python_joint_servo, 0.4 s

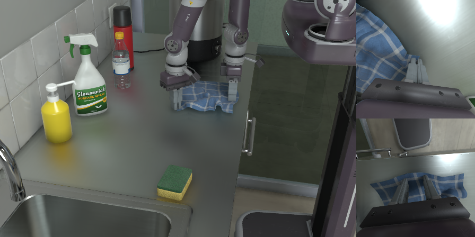R joints -35 36 58 86 5 1 31, 296 -23 13, -1 0 -100, 1 100 0, 39. L joints -15 65 18 75 0 22 -38, 485 74 14, 0 0 -100, 80 60 0, 4. Torso joints 909. Camera 373 1332 709, 7 -86 -51, -100 -9 1
right.servo_j([-0.613, 0.627, 1.004, 1.493, 0.079, 0.023, 0.544])
right.gripper.move(0.039)
left.servo_j([-0.264, 1.130, 0.319, 1.308, 0.006, 0.382, -0.671])
left.gripper.move(0.004)
torso.move(0.909)

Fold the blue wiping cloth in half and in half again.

right.servo_j([-0.612, 0.628, 1.010, 1.485, 0.084, 0.025, 0.537])
right.gripper.move(0.040)
left.servo_j([-0.242, 1.218, 0.255, 1.180, 0.011, 0.483, -0.806])
left.gripper.move(0.007)
